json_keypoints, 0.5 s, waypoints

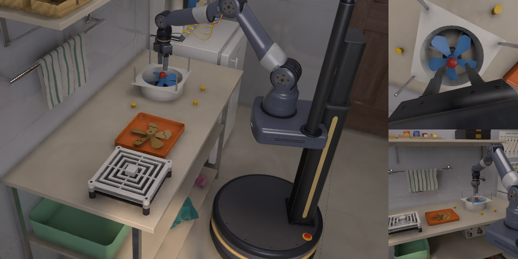R 604 -205 141, 1 0 -100, -46 89 0, 58. Base. Camera 402 1614 1087, 1 -81 -58, -100 -6 7
{"arm": {"points": [603.1, -205.1, 261.1, 622.5, -239.3, 141.2, 586.4, -170.5, 140.9]}, "base": [0.0, 0.0, 0.000]}

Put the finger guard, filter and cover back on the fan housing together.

{"arm": {"points": [563.0, -124.0, 332.5, 629.7, -162.2, 228.5, 560.0, -99.5, 205.6]}}
